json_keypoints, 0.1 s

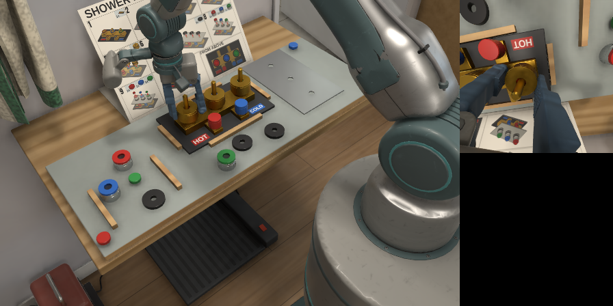R 582 134 77, 0 1 -100, 42 91 0, 51. Camera -152 469 773, 57 -38 -73, -58 -81 -4
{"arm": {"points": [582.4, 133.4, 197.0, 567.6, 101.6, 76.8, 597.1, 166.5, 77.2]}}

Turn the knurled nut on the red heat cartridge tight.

{"arm": {"points": [589.7, 128.0, 197.2, 566.6, 109.5, 77.1, 614.8, 144.9, 77.3]}}
